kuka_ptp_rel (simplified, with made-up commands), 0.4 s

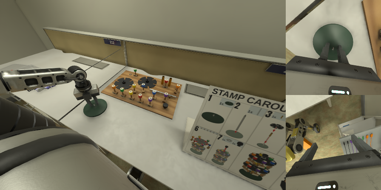R joints 105 33 64 108 72 102 34, 57 -572 282, 0 0 -100, 0 -100 0, 110. L joints 101 103 -121 110 -100 72 62, 274 492 34, 0 0 -100, 80 -60 0, 26. Torso joints 351. Base. Head 31 45. Camera 110 43 477, 61 37 -70, 52 -85 0

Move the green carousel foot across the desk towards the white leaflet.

L: PTP_REL {A1 0.00, A2 0.00, A3 0.05, A4 -0.01, A5 0.03, A6 0.06, A7 -0.01}
L: GRIP(9.0)
